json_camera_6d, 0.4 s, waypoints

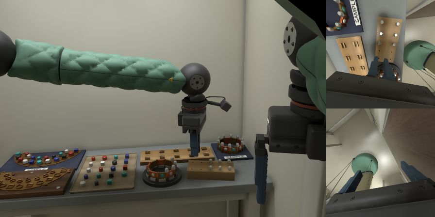R 194 119 384, 5 95 29, 96 3 -26, 110. L 93 121 834, 5 95 29, -29 30 -91, 15. Base. Camera 1256, -6 -95 -30
{"right": {"position": [0.194, 0.119, 0.384], "rotation": [0.257, -0.299, 0.919, 0.965, 0.026, -0.262], "gripper": 0.110}, "left": {"position": [0.093, 0.121, 0.834], "rotation": [0.955, 0.038, -0.293, -0.291, 0.296, -0.910], "gripper": 0.015}, "base": [0.000, 0.000, 0.000]}

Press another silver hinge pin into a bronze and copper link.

{"right": {"position": [0.194, 0.119, 0.384], "rotation": [0.257, -0.300, 0.919, 0.965, 0.025, -0.262], "gripper": 0.110}, "left": {"position": [0.138, 0.127, 0.834], "rotation": [0.986, -0.004, -0.166, -0.157, 0.305, -0.939], "gripper": 0.015}, "base": [0.000, 0.000, 0.000]}
